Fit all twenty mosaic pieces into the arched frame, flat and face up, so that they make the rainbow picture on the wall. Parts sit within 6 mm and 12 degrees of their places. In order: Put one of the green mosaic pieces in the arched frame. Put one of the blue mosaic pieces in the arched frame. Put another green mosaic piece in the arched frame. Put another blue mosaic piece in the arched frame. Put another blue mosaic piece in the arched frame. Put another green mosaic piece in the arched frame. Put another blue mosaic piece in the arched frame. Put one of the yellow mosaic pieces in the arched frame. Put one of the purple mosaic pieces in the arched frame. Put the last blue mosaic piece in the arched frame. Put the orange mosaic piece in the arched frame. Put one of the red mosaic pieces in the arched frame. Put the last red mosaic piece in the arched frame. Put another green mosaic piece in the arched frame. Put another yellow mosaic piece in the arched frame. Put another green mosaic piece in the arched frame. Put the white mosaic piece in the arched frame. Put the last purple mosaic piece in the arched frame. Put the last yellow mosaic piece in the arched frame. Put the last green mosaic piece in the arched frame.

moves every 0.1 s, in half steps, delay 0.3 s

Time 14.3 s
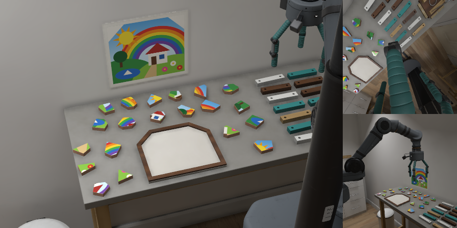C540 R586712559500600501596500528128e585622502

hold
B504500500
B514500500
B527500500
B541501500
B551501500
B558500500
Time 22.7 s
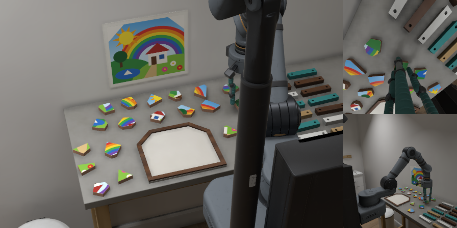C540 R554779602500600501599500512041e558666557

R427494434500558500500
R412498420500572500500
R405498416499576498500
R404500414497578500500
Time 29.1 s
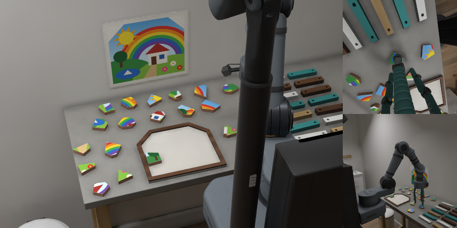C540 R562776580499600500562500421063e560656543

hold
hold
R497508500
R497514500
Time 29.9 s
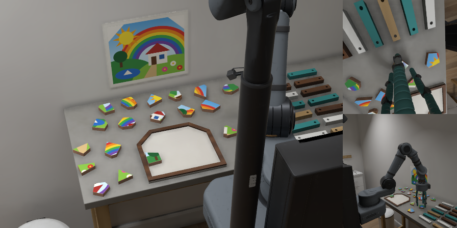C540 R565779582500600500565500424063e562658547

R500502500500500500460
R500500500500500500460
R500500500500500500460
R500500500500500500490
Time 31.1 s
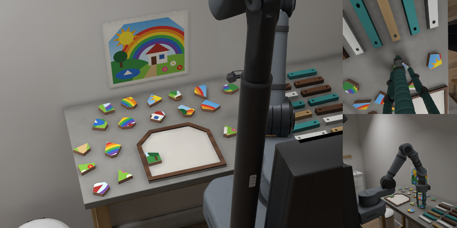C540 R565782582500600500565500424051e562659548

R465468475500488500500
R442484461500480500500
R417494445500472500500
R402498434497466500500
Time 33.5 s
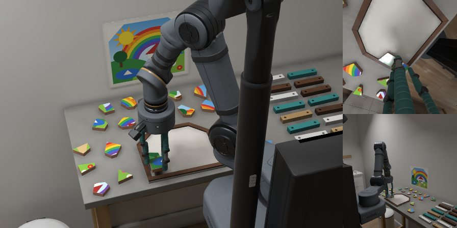C540 R487775530499600500600501507051e515653510

R500508500
R500508500
R500510500
R500510500
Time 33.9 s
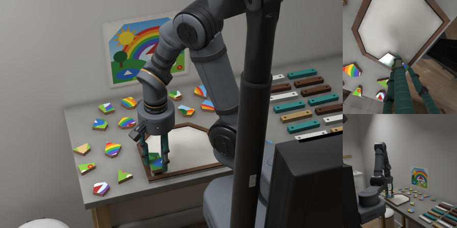C540 R486776530499600500600501508051e514653511

R500508500500500500508
R500504500
hold
R499500498
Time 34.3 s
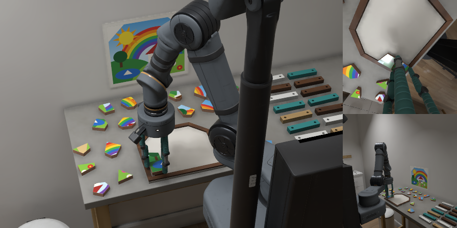C540 R486779530499600500600501508051e512654512

hold
hold
hold
hold
hold
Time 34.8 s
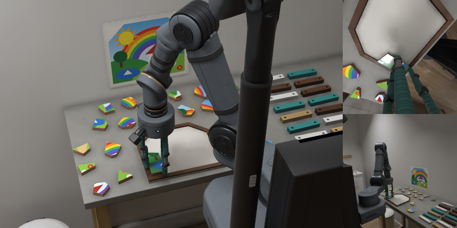C540 R486779530499600500600501508052e512654512

R500500500502502499510
R500500500502500499506
R500500500500500500500
hold
R501494502
R500486500
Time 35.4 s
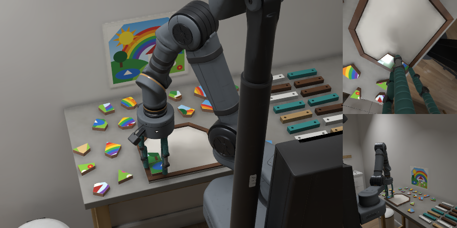C540 R486779530500600501600500507058e511654512

R493476498500500500482
R482468495
R458474489
R432490483
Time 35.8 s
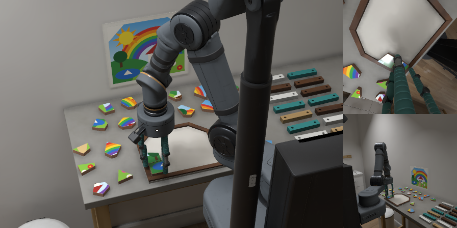C540 R486778530499600501600501507058e513654511

R415506479
R411518477
R425522481
R448520487
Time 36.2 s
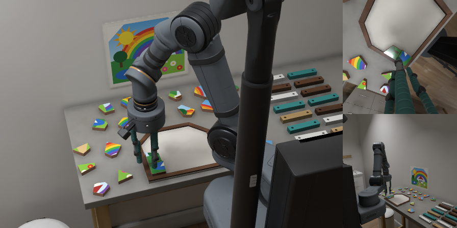C540 R478772528499600500600501507040e511654508

R473514494
R490506498
hold
hold
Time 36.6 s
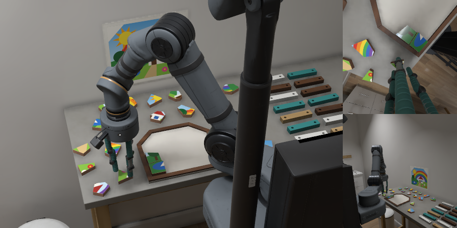C540 R462777524500600500600499507040e498659506

hold
R500508500
R502516499
R502520499
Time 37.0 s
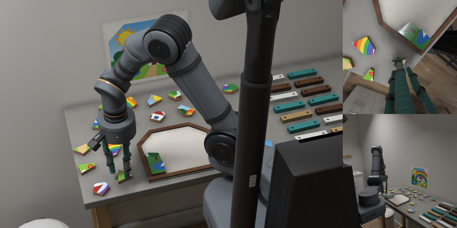C540 R461777523500600500600500507040e497660506

R500516500
R500512500
R500506500500500500460
hold
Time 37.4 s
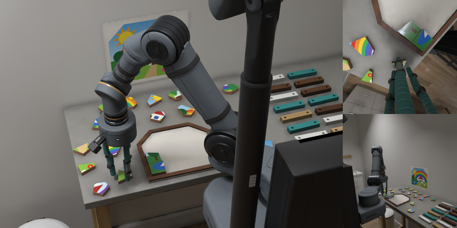C540 R461780523500600500600500507040e496661507

hold
hold
hold
hold
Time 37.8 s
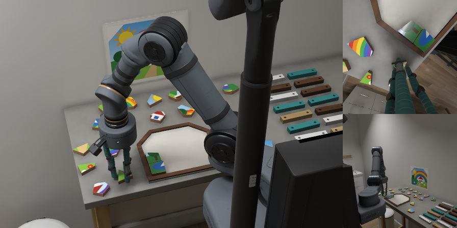C540 R461782523500600500600500507032e494662507

hold
hold
R500498500
R500488500
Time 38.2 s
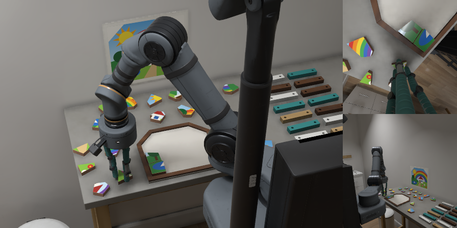C540 R461782523500600500600500507027e494662507

R501472502
R507460502500496500500
R515456502500488500500
R533466508500472500500
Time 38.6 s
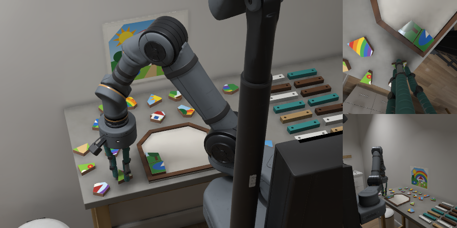C540 R461781523500600500600500507027e495661507

R553482512500456500500
R575494517499438498500
R591500522499424498500
R598500524499420498500
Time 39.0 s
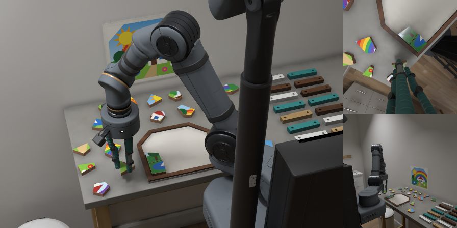C540 R464772524499600501598501518027e503656506

R599500522500418497500
R598500521500418497500
R594500519499420498500
R581502517499432498500
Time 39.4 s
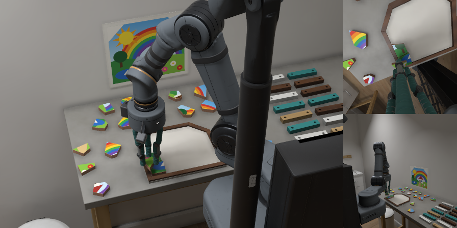C540 R480772528499600501581501559027e517652509

R567504516502444499500
R559504513500450497500
R561506513499448498500
R567512513497444500500
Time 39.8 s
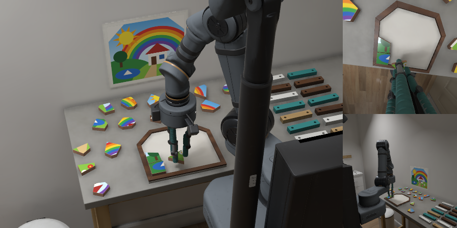C540 R503772533499600500529500596027e532650513

R560514511500450500500
R542512509500466500500
R520506504500482500500
R504502502
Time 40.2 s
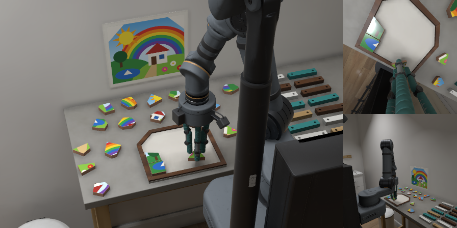C540 R516773536500600501489499599027e544650519

hold
hold
R500502500
R498504501
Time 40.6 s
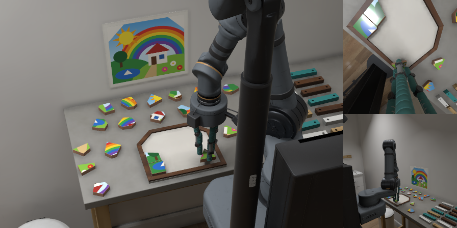C540 R522775537499600501472499596027e549651521

R495506504e498508507
R495506504e498508507
R500508500e497506505
R499508498e498506504
R500508500e497506505
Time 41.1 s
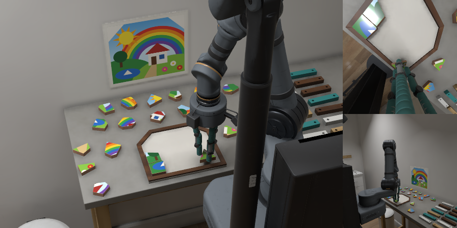C540 R521776537499600501473499596027e548652521

R500508500e498506504
R500508500e498508504
R500508500e495508504
R500508500498500501508e497506505
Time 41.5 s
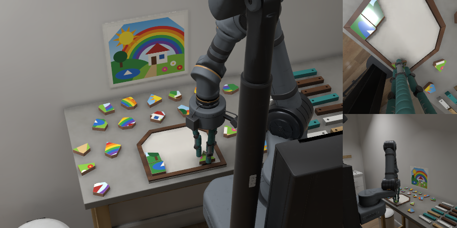C540 R521778537499600501473499596027e548653522

R502506499e498506504
R502504499500500500500e503504500
R500500500e497500500
hold
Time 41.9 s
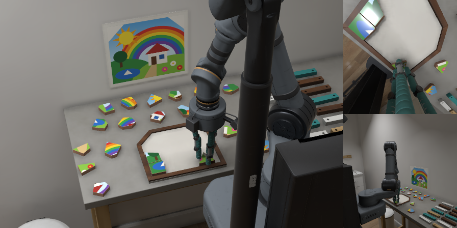C540 R521780537499600500473499596028e547654523

hold
R498500501
hold
hold
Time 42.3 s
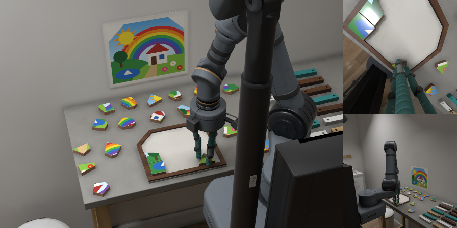C540 R521780537499600500473499596028e547654523

R500500500500500500510
R500500500500500500505
hold
hold
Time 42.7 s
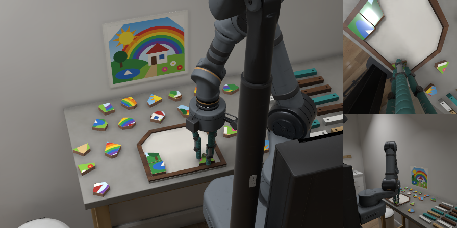C540 R521780538499600500473499596028e547654524

R500496500
R500486500
R504474502500498500524
R514462504500496500500e549490484
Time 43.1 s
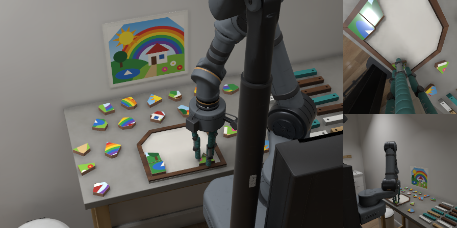C540 R521780538499600500473499596033e547654524

R530464511500492500500e562492486
R555476518500486500500e564496492
R576490526500480500500e565498496
R591498532499476498500e571502496
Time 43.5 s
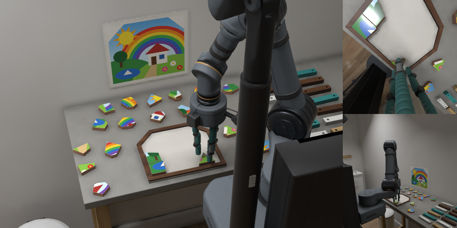C540 R521776538499600500472499596035e553652521

R600502535499474498500e574508497
R602506535502474499500
R600512532502474499500
R589522532502478499500
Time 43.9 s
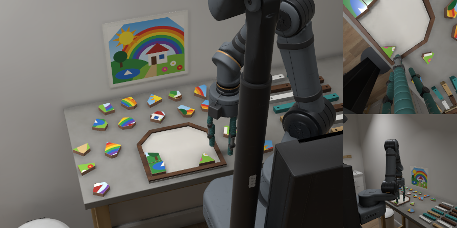C540 R537771544499600500458499591057e568652520

R572526528502482499500
R551524519502488499500e519514515
R528516510502492499500e512514508
R511508504
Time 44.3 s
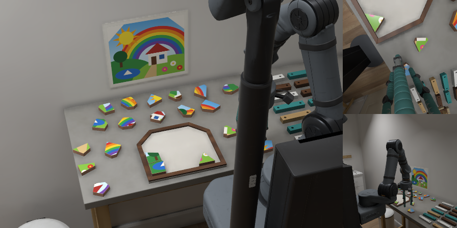C540 R559774551499600501442499581057e580653521

hold
hold
hold
R500508500
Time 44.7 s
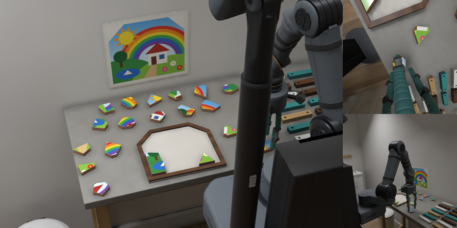C540 R566778554499600501437499577057e583655523

R502516499
R502518499
R501516502
R500510500
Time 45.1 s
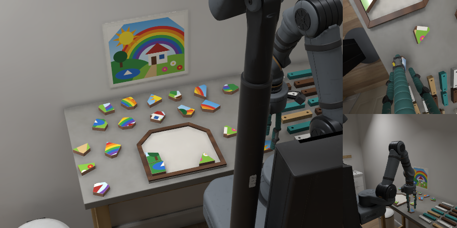C540 R566778554500600501437499577057e582655524

R500506500500500500460
R500502500498500501460
R500500500500500500460
R500500500500500500460
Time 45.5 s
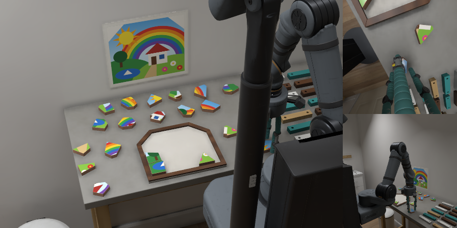C540 R567782554500600501437499577057e581657526

R500500500500500500490
R500500500500500500490
R500500500500500500490
hold
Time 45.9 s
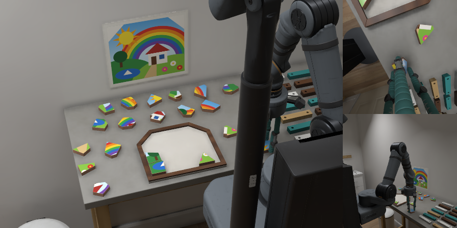C540 R566782554500600501437499577045e581657526

R500498500
R500486500
R498472501
R491460502
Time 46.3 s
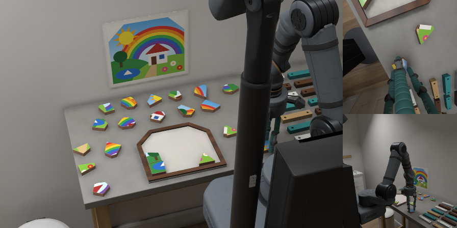C540 R566782554500600501437499577045e581657526

R481456503500498500500
R457468506499496498500
R430484511499492498500
R401496517500490500500
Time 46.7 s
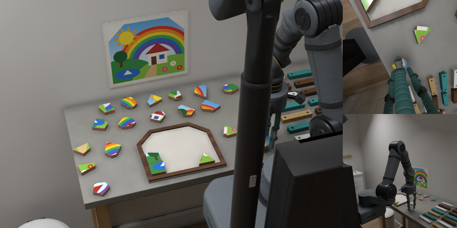C540 R566777554499600501437499577045e583655522

R382500520500488500500
R374500520500486500500
R371500520501486502500
R373500518501486502500
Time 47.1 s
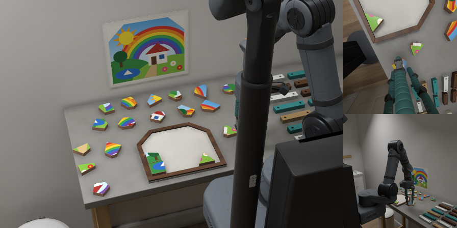C540 R551772556500600501433500574045e576654524

R374502520500486503500
R372504521500486503500
R374506520501488502500e415538521
R385508518503488503500
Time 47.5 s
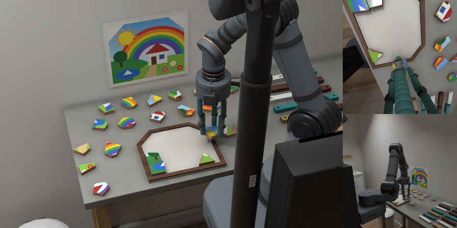C540 R524772560501600500426501567045e557659531

R401512514503490503500
R431512512501492502500
R458510507501496502500
R483504504
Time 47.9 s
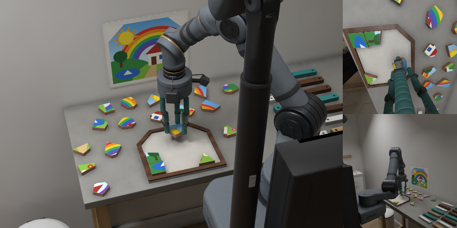C540 R500773564501600500420501560045e537667536

hold
hold
hold
hold
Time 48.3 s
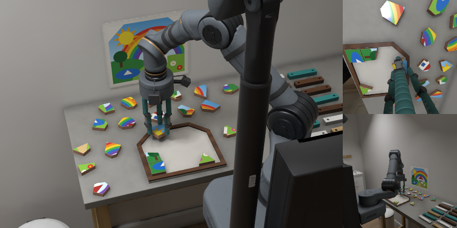C540 R486775566500600500417500556045e529671538

hold
R502500499
hold
hold
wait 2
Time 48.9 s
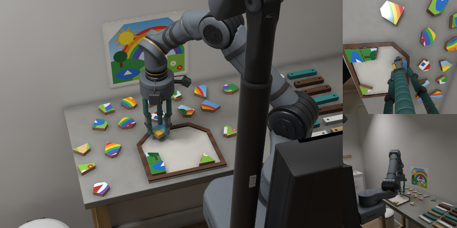C540 R487775566499600500417499556045e529671538

R501502502500498500500
R501506502
R500508500
R500508500
R500508500
R500508500
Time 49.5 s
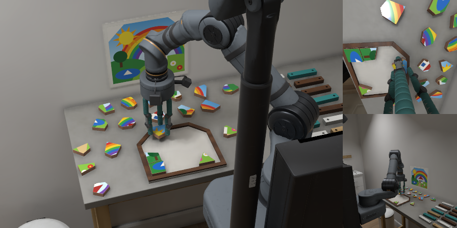C540 R487776566499600500417499556045e529671538

R500508500
R500508500
R500508500
R500506500500500500509
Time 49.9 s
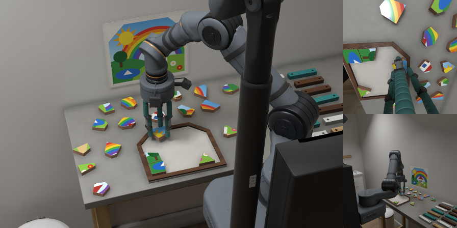C540 R487778566500600500417499556045e529672538

R498504501
hold
hold
R500500500
